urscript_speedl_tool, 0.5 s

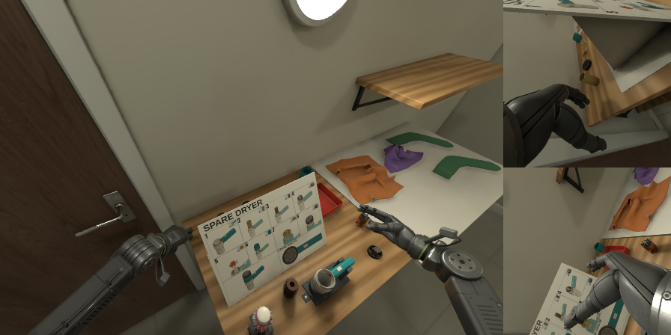R 324 499 319, -94 -3 33, 29 40 87, 81, tips 13 -11 103, 20 89 104, 5 90 105, -8 34 55, -18 33 50. L -237 643 304, -26 94 21, -65 -1 -76, 64, tips 13 -1 104, 20 -77 106, 5 -78 105, -8 -34 55, -18 -33 50. Base. Camera 760, 0 69 72, 100 0 0

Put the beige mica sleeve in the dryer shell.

speedl(in_tool([0.000, 0.001, 0.000, 0.00, 0.00, 0.00]), a=5) # right
rq_move(0) # right
set_thumb([0.000, 0.000, 0.000]) # right
set_index([0.000, 0.000, 0.000]) # right
set_middle([0.000, 0.000, 0.000]) # right
set_ring([0.000, 0.000, 0.000]) # right
set_little([0.000, 0.000, 0.000]) # right
speedl(in_tool([-0.022, -0.196, 0.025, 0.21, -0.01, 0.58]), a=5) # left
rq_move(62) # left
set_thumb([0.000, 0.000, 0.000]) # left
set_index([0.000, 0.000, 0.000]) # left
set_middle([0.000, 0.003, 0.000]) # left
set_ring([0.000, 0.000, 0.001]) # left
set_little([0.001, 0.001, -0.001]) # left
set_base([0.000, 0.000, 0.000])
